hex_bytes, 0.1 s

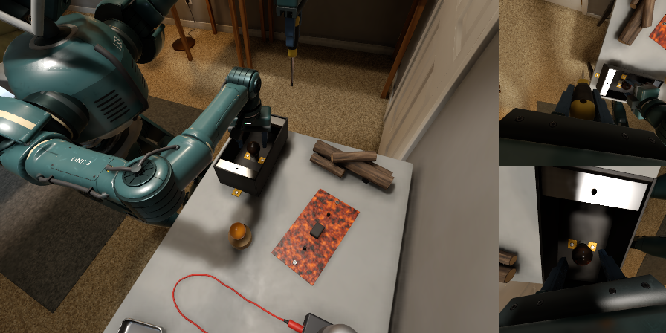R -54 548 453, -1 100 0, -100 -1 7, 58. L 73 346 628, 0 100 0, -42 0 -91, 33. Base. Camera 628, -9 82 56, 99 11 0

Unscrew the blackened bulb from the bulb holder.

80080784B80080080078D800800800800800800FFF800800800
